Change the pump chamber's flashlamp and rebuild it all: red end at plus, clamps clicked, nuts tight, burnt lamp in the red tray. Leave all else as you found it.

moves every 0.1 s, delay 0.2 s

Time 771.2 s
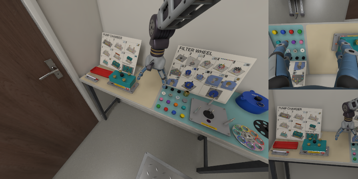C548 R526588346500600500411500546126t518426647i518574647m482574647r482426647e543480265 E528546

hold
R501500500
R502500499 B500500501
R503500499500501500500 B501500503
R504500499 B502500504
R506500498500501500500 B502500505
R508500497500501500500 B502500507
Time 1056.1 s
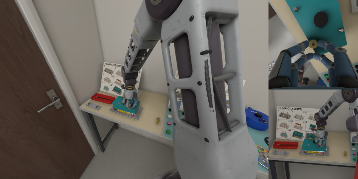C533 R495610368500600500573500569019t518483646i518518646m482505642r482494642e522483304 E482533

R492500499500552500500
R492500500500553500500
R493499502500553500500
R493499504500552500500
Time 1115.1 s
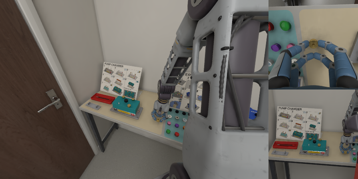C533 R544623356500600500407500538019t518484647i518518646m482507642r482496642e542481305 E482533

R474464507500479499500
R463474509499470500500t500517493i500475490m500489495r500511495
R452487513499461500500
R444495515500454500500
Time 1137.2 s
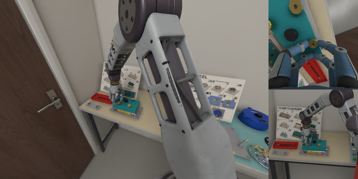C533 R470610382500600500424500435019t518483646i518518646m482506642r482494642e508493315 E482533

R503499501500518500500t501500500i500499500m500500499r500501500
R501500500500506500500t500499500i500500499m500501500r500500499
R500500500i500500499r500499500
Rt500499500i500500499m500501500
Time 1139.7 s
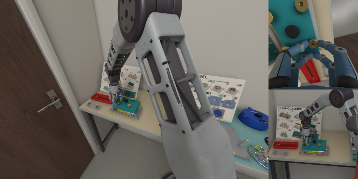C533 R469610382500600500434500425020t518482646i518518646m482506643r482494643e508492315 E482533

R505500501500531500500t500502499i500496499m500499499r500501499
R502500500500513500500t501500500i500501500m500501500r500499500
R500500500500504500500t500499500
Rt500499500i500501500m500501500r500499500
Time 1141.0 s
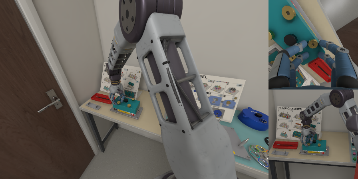C533 R470610382500600500423500436027t518479647i518522647m482519646r482481646e509493315 E482533

R497500493500452499500t500508497i500488496m500489496r500511496
R499500497500477500500t500514494i500480492m500481492r500519492
R501500501500506500500t500518492i500477489m500480490r500520490
R502499505500533500500t500515494i500480491m500489495r500511495
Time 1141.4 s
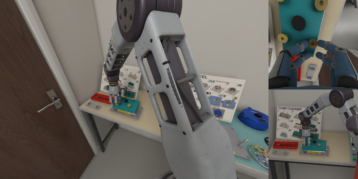C533 R468610380500600500487500401021t518482647i518518647m482511645r482489645e508492314 E482533

R503499507500550501500t500510497i500487495m500497499r500503499
R505499507500556501500t500510496i500486495
R506499506500556500500t500511496i500485494m500495498r500505498
R507500505500556500500t500512495i500484493
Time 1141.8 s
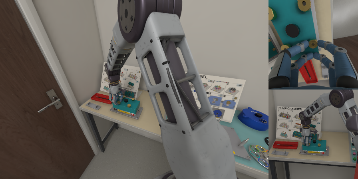C533 R469610382500600500439500421020t518482646i518518646m482506643r482494643e508492315 E482533

R506500503500546500500t500507498i500491497m500497499r500503499
R504499501500526500500t500501500i500499500m500499500r500501500
R502499500500510500500t500499500i500501500m500501500r500499500
R500500500
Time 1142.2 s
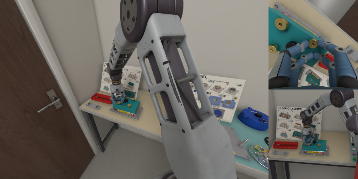C533 R472611383500600500402500481021t518482647i518518646m482506643r482493643e509493316 E482533

Rt500499500i500500499m500501500r500499500
Rt500499500i500501500m500501500r500499500
Rt500495500i500504500m500504500r500496500
Ri500504500m500511502r500489502
R498500499500483500500t500497500i500503500m500512503r500488503
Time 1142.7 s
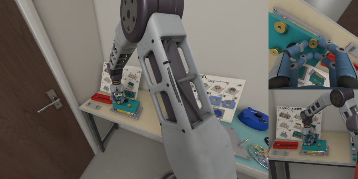C533 R472610383500600500401500486025t518480647i518520646m482508643r482492643e509492316 E482533

R494500498500459500500t500501500i500499500m500505503r500495503
R493500496500445500500t500506500i500495500m500500502r500500502
R493500495500442499500
R495500493500442499500t500506500i500495500r500502500
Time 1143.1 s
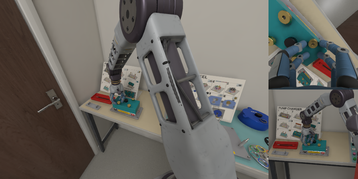C533 R470610383500600500414500448030t518477647i518523646m482518646r482482646e509493316 E482533

R496500492500442500500t500502499i500498499m500497499r500503499
R498500494500460500500t500508497i500489496m500488496r500512496
Rt500514494i500480492m500480491r500520491
R501500502500514500500t500517493i500477490m500479490r500521490
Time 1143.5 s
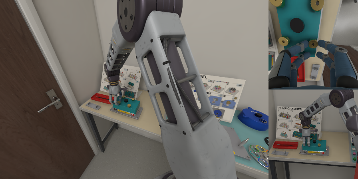C533 R468610380500600500481500402022t518481647i518519646m482515646r482485646e508492314 E482533

R502499506500540500500t500513495i500483494m500491496r500509496
R504500507500553500500t500506498i500492497m500499500r500500501
R505500507500556501500t501505498i500493498m500501501r500499501
R506499506500556501500t501506498i500491497m500499500
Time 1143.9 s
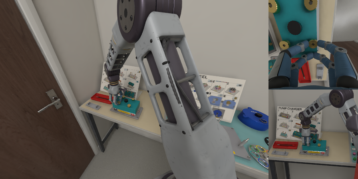C533 R469611381500600500451500413020t518482646i518518646m482506643r482494643e508492315 E482533

R507500504500555500500i500491497r500502499
R506500502500541500500t500503499i500496499m500499499r500501499
R503500501500520500500t499500500i500501500m500500499r500501500
R501500500500506500500t499499500m500501500r500499500
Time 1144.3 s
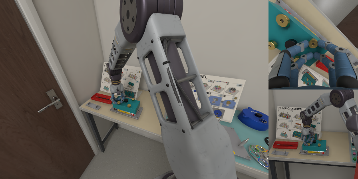C533 R471611383500600500403500475021t519482646i518518646m482507644r482493644e509493316 E482533

R500500500
Rt500499500i500501500m500501500r500498500
Rt500498500i500502500m500502500r500497500
Rt500495500i500505500m500507501r500493501
R499500500500496500500t500496500i500504500m500512502r500489502
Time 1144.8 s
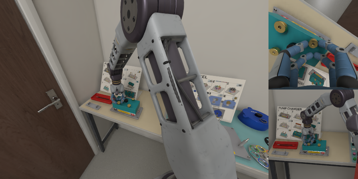C533 R472610383500600500401500485025t518480647i518520646m482508644r482491644e509492316 E482533

R497500499500476500500t501499500i500502500m500511502r500489502
R494500497500454500500t501503500i500498500m500502502r500498502
R492500495500444500500t500505500i500495500
R493500494500442499500t500505500
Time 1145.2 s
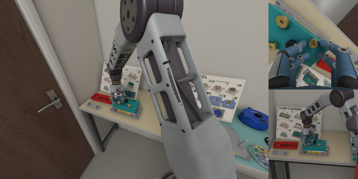C533 R471610383500600500408500461032t518476647i518524646m482519645r482481646e509493316 E482533

R495500493500442499500t500505500i500495500
R497500492500446500500t500501500i500498500
R498500495500467500500t500506498i500491497m500491497r500509497
R499500499500493500500t500513494i500482493m500482492r500518492
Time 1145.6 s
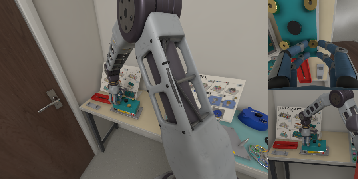C533 R468610380500600500469500405023t519481647i518520647m482516646r482484647e508492315 E482533

R501500504500523500500t500517492i500478490m500478489r500522489
R503499507500545500500t500516493i500480491m500486493r500514493
R504499507500554500500i500479491m500489495r500512495
R506499506500556501500t500515494
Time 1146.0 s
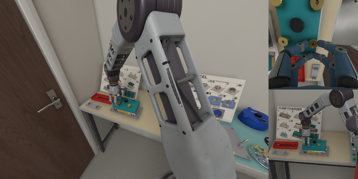C533 R468611380500600500473500404020t518482646i518518646m482506642r482494642e508492314 E482533

R507499505500556501500
R507499504500553500500t500511496i500484494m500491496r500508496
R505500502500535500500t500504499i500495499m500497499r500503499
R502500501500515500500t500499500i500501500m500500499r500499500
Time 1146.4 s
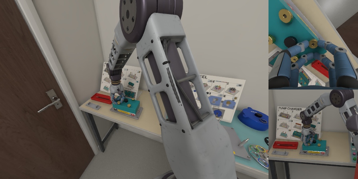C533 R471611383500600500407500463019t518483646i518518646m482506643r482495643e509493316 E482533

Rm500501500
R500500500500501500500r500499500
Rt500499500i500501500m500501500
Rt500497500i500503500m500502500r500497500
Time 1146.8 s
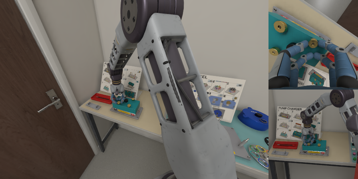C533 R472611384500600500401500485023t518481647i518520646m482507643r482493643e509493316 E482533

Rt500496500i500504500m500503500r500496500
R499500499500491500500i500503500m500505501r500494501
R495500498500469500500t500499500i500501500m500510502r500490502
R493500497500451499500m500510503r500490503
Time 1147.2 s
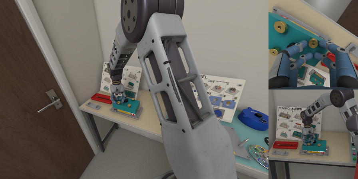C533 R472610383500600500401500484030t518477647i518523646m482510643r482490643e509492316 E482533

R493500496500445499500m500509502r500492502
R494500494500444500500t500503500i500498500m500500502r500500501
R495500492500444500500t500505500i500495500r500503501
R497500492500444499500t500505500
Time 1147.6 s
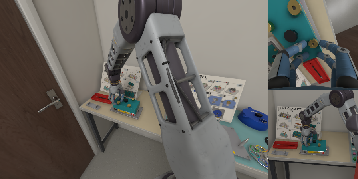C533 R469610382500600500435500424031t518477647i518523646m482520646r482480646e508493315 E482533

R499500492500444499500t500505500i500495500m500497500r500503500
R500500493500453500500t500502499i500498499m500497499r500503499
R500500496500475500500t500508497i500488496m500488496r500512496
R500500500500502500500t500514493i500480491m500480491r500520491
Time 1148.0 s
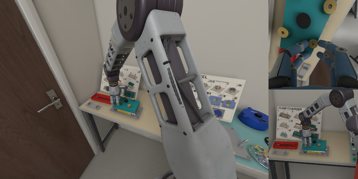C533 R468611378500600500512500401023t518481647i518519647m482516647r482483647e508492313 E482533

R500500505500530500500t500517493i500477490m500479490r500521490
R500499508500548500500t500518493i500477490
R502499508500554500500
R503499507500554501500t500517493m500487494r500513494
